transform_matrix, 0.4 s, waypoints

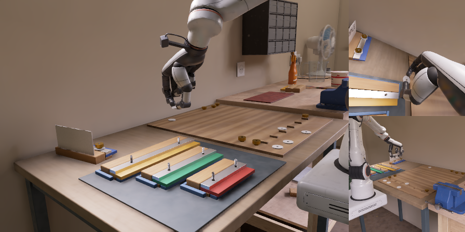R 563 208 125, 2 0 -100, 94 -34 2, 11, tips 25 44 155, 25 87 157, 9 64 89, -14 60 79, -31 60 72. Camera -38 858 317, 67 -71 -24, -73 -68 -4
matrix: 0.342 0.940 0.016 0.563 0.940 -0.342 -0.004 0.208 0.002 0.016 -1.000 0.125; gripper: 0.011; thumb: 0.025 0.044 0.155; index: 0.025 0.087 0.157; middle: 0.009 0.064 0.089; ring: -0.014 0.060 0.079; little: -0.031 0.060 0.072

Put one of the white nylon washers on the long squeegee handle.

matrix: 0.344 0.939 -0.003 0.524 0.939 -0.344 0.001 0.248 0.000 -0.003 -1.000 0.088; gripper: 0.000; thumb: 0.026 0.050 0.152; index: 0.026 0.081 0.154
